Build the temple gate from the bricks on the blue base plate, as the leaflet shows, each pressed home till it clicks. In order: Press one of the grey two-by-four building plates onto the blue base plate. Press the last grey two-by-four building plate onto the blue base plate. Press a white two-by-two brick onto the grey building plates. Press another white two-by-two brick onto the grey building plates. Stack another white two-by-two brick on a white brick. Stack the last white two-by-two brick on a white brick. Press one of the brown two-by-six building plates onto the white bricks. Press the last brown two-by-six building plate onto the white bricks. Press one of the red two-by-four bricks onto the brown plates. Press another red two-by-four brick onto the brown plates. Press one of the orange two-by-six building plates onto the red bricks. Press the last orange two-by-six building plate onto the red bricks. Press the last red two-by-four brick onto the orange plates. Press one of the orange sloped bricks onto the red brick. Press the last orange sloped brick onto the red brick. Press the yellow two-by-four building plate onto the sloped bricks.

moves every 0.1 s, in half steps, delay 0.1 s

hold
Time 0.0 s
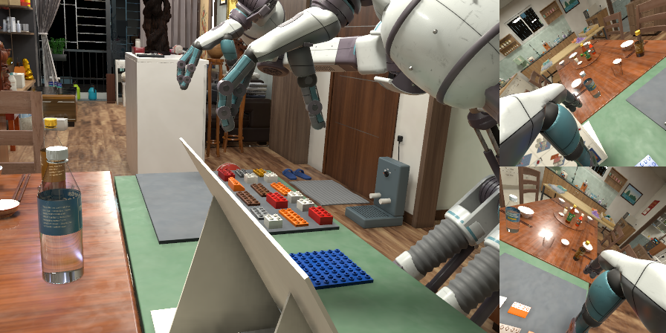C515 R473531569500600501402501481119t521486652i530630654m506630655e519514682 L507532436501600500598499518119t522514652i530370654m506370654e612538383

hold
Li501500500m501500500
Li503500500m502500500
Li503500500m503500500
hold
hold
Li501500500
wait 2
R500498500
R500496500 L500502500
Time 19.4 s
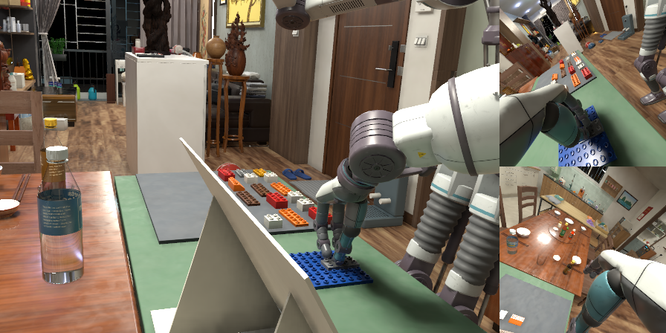C515 R473474570500600501402500481119t521486652i530630654m506630655e531474671 L542594456500600500534500406003t520452653i534432654m510427654e642495392

L501500499t502499499i499498500m499501500
Lt501505500i500495500m500499500
L500498500t501506500i500495500m500499500
Li500496500
L500494500
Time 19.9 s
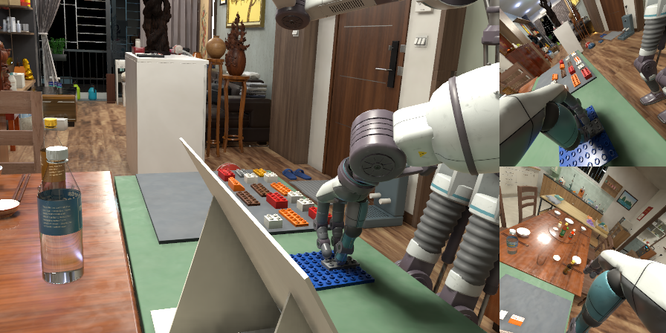C515 R473474570500600501402500481119t521486652i530630654m506630655e531474671 L542594456500600500534500406010t521457653i534427654m509426654e642495392

L500486503
L494472520500502500500
L487466544500506500500
L477470573500514500500
L471480596500522500500
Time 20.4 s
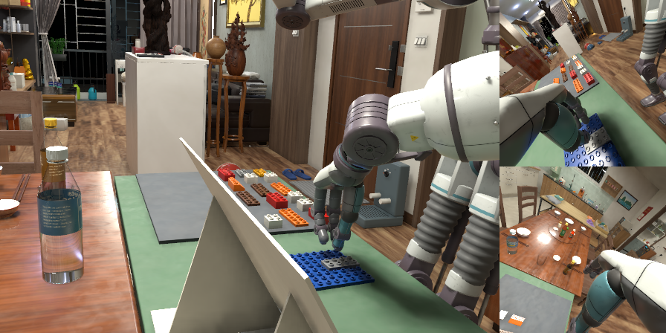C515 R473474569500600501402500481119t521486652i530630654m506630655e531474671 L540588462500600500532500405012t521458653i533426654m509426654e641494392

L467490609501530499500
L465494610500536500500e413556546
L465496610499538499500e405552552
L465494610499538499500e403548559
L468498613500538500500e403548564
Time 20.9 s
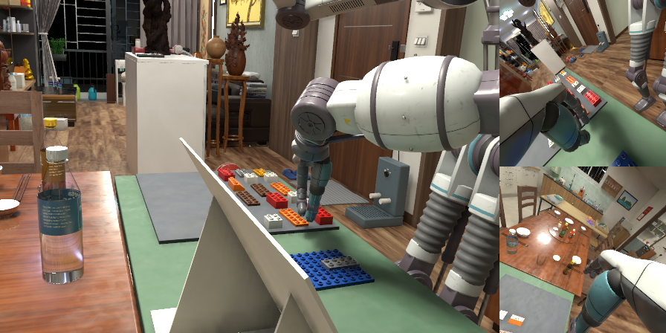C515 R473474569500600501402500481119t521486652i530630654m506630655e531474670 L531585489500600500502500400012t521458653i533426654m509426654e622508402

L465496613500538500500
L468498613499538499500
L465494610500538500500
L465494610500538500500
L467496612500538500500
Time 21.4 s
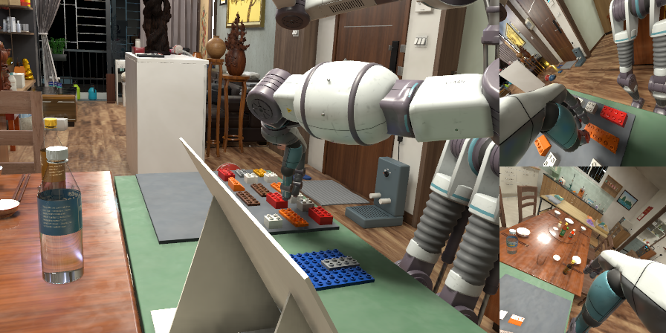C515 R473474570500600501402501481119t521486652i530630654m506630655e531474670 L523584518500600500468500405012t521458653i533426654m509426654e596518421

L467496612499536501500
L467496612499536501500
L467496612500538500500e409496607
L467494612500538500500e412488613
L467494612499538501500e417486618
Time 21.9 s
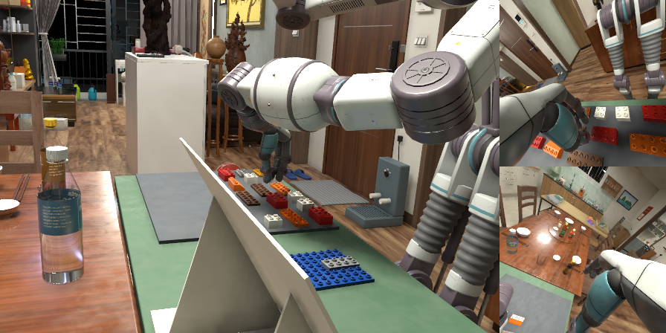C515 R473474570500600501402501481119t521486652i530630654m506630655e531474670 L514583547500600500438500422012t521458653i533426654m509426654e572521447

L468496613499538501500e424484625
L468498613499538501500
L467494612499538501500
L467494612499538501500e444462640
L470496612500536500500e441438640
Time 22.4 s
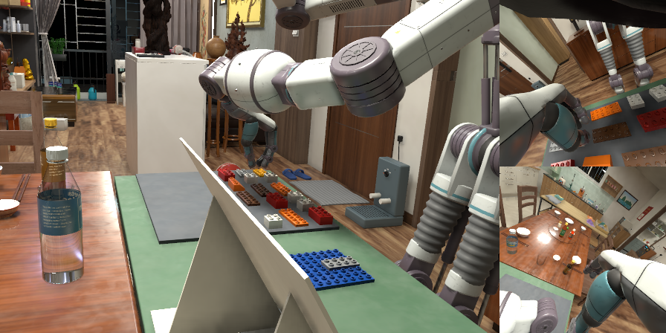C515 R473474570500600501402501481119t521486652i530630654m506630655e531474670 L505582576500600499415499448012t521458653i533426654m509426654e553516480

L470498606500532503500e444422634
L468500596500526503500e465432636
L474510582500518503500e489460626
L483518568500510503500
L490524541500504503500
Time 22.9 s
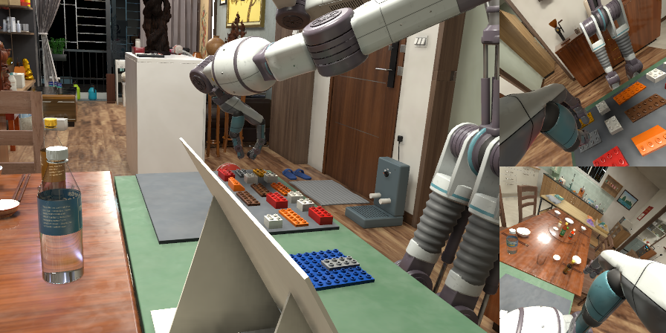C515 R473475570501600501402501481119t521486652i530630654m506630655e531474670 L497583601499600500405499469012t521458653i533426654m509426654e542501516

L493526518
L497522503
L500512500
L500506500
hold
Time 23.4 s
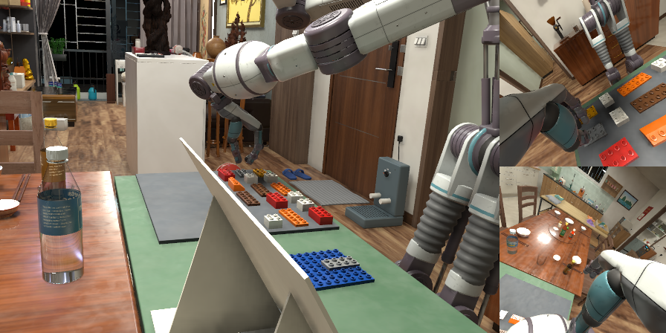C515 R473475569500600501402501481119t521486652i530630654m506630655e531474671 L496588605498600500405498470012t521458653i533426654m509426654e544501528

L501500501500502500500
hold
L500500500500500500500
hold
L499506499
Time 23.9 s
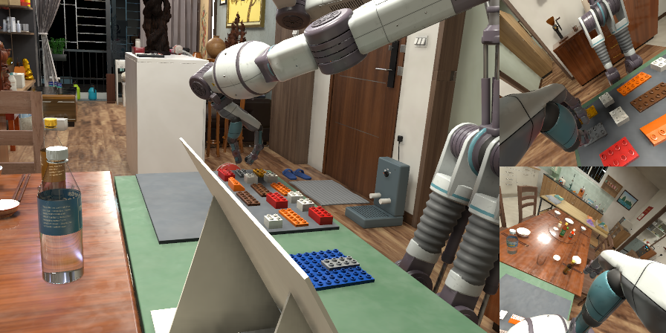C515 R473475570500600501402501481119t521486652i530630654m506630655e531474671 L496588605498600500404498471012t521458653i533426654m509426654e544501528

L499512501
L499520501
L500524500
L500520500
L500516500
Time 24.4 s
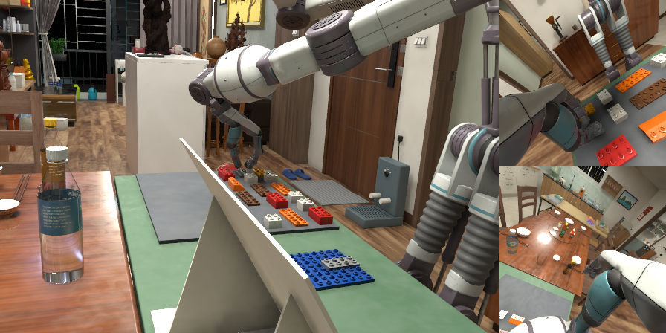C515 R473475570500600501402501481119t521486652i530630654m506630655e531474671 L496592605499600500404499471012t521458653i533426654m509426654e546501531

L500510500
L500506500
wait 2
L500502500t500498500i500501500m500502500
Lt500495500i500504500m500505500
Lm500505500
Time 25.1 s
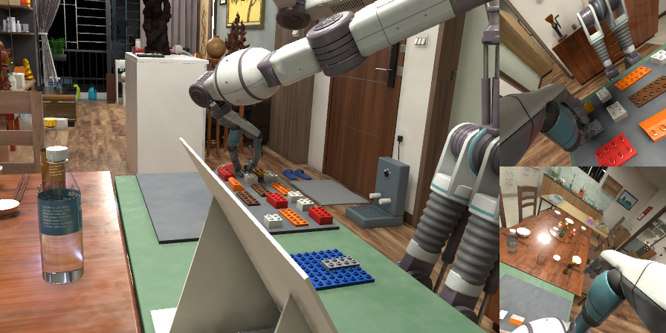C515 R473475570500600501402501481119t521486652i530630654m506630655e531474671 L496594605498600500404498471012t521458653i533426654m509426655e546502533

Lt500495500i500504500m500501500
Lt500495500i500504500m500500499
Lt500495500i500504500
Lt500499500i500505500
Lt500496498i500501499m500502499
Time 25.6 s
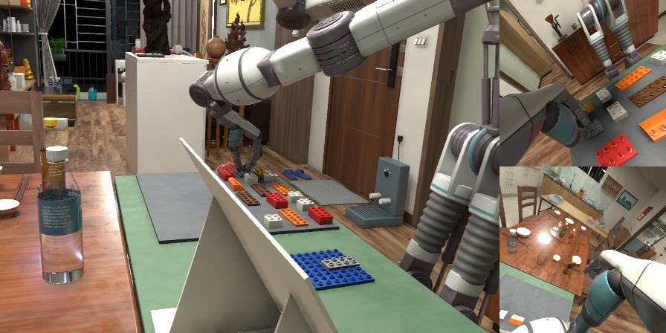C515 R473475569500600501402501481119t521486652i530630654m506630655e531474671 L496594605498600500404498471003t521453654i534431655m509428655e546502533

Lt501491497i499503499m499504499
Lt501485495i499505498m499506498
Lt502484495i499506498m499507497
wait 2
L500500500
L499494499
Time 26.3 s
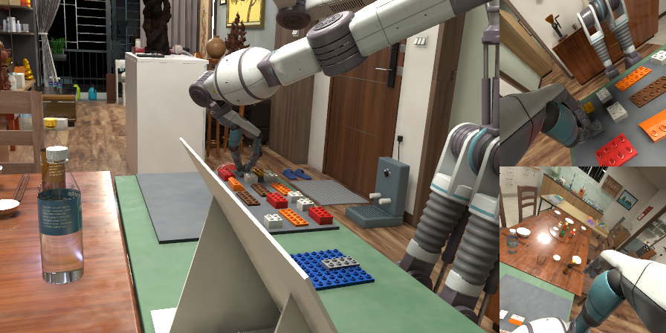C515 R473475570500600501402501481119t521486652i530630654m506630655e531474671 L496594605498600500404498471003t521454654i534433655m509429655e546502533

L499486499
L500478500
L500472500
L501472501
L500478500
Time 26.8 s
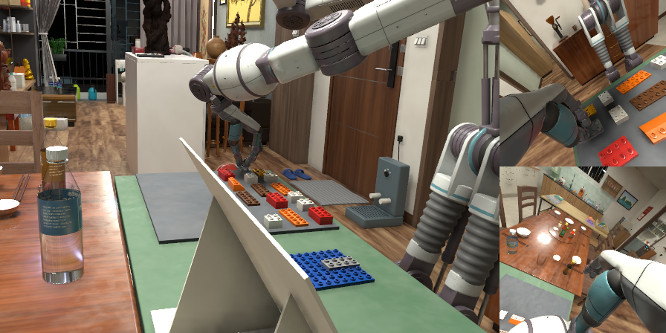C515 R473474569500600501402500481119t521486652i530630654m506630655e531474671 L496589605498600500404498471003t521453654i534432655m509429655e545501530

L500486500
L500492500
hold
hold
L503500492e494496486
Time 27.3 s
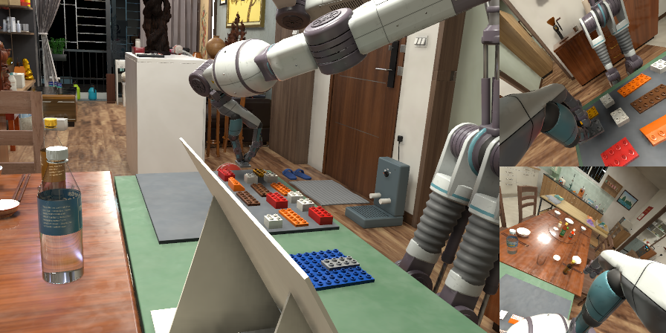C515 R473475570500600501402501481119t521486652i530630654m506630655e531474671 L496586605498600500404498471003t521453654i534432655m509429655e544501527

L504498479
L507498456500498500500
L512500435501492499500
L515500412501482499500
L519498397501474499500e509528353
